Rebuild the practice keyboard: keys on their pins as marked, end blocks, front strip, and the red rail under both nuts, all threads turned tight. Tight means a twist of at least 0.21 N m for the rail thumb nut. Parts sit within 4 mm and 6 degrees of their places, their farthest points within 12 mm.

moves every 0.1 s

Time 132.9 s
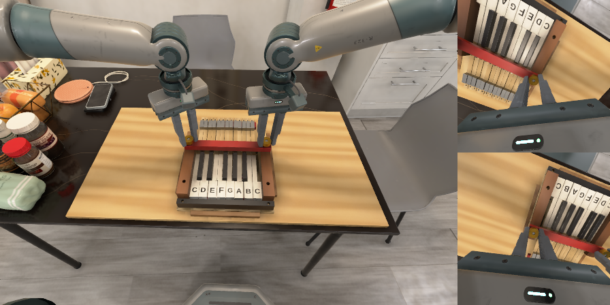C551 R525620354500600499400500497025e598519327 L470620356500600501410500455025e390536333 E502551

R499502500501575500500e491485498 L500501499500575500500
R499502500501575500500 L500501499500575500500
R499502500500571500500 L500501499500571500500e501505501
R500502500500552500500 L500501499500551500500
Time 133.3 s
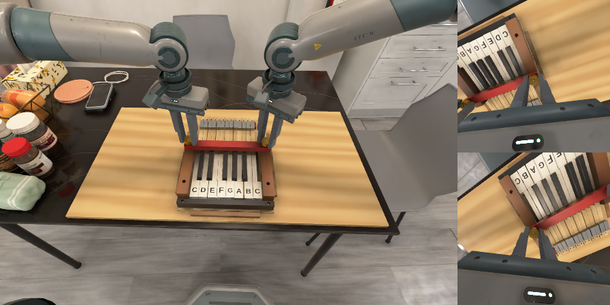C551 R525620354500600500430500572025e596514326 L470620356500600501407500536025e389538333 E502551

L500501499500529500500
R500501500
hold
hold
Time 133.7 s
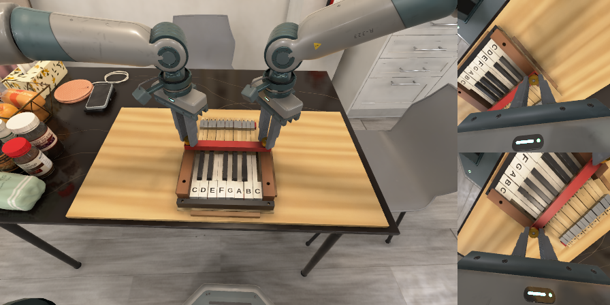C551 R525620354500600500450500587025e595512326 L470620356500600501418500558025e389538333 E502551

hold
R500502500500488500511 L500501499500488500511
R500502500500474500500 L500501499500474500500
R500501500500456500500e505511503 L500501499500455500500
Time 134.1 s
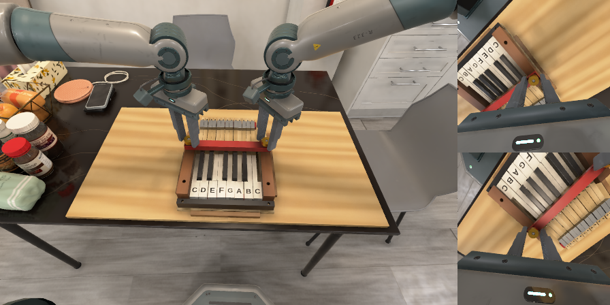C551 R525620354500600500441500581036e595513326 L470621356500600500413500549036e389538333 E502551

R500499499501442500500 L500499499500442500500
R500498498501433500500 L500498499500433500500e504495501
R500499498500430500500 L500499499500430500500
R500499499500428500500 L501499499500428500500
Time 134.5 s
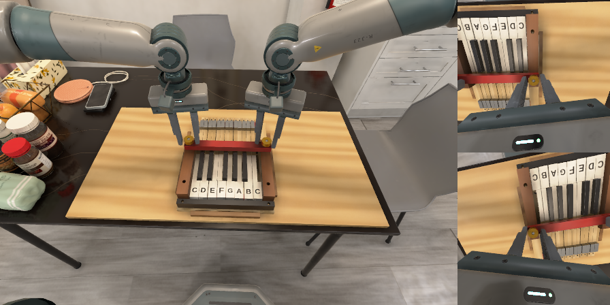C551 R525620353500600500403500525036e597517326 L470620356500600501402500482036e390537333 E502551

R500500499500428500500e506516503 L500500499500428500500e504495501
R500499499500428501500 L500500499500428500500
R501499499500428500500 L500499499500428500500
R501499499500428500500e505513502 L500499499500428500500e504494501
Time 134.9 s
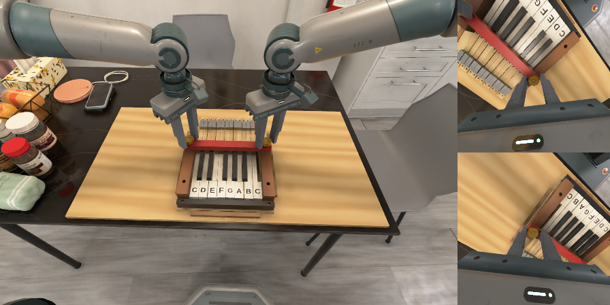C551 R525620353500600500415500447036e600522327 L470620356500600500446500416036e390535333 E502551

R501500499500428500500 L500499499500427500500
R500500499500427500500 L500499499500427500500
R500499499500427500500e503512502 L500499499500428500500e504495501
R500499499500428500500 L500499499500428500500
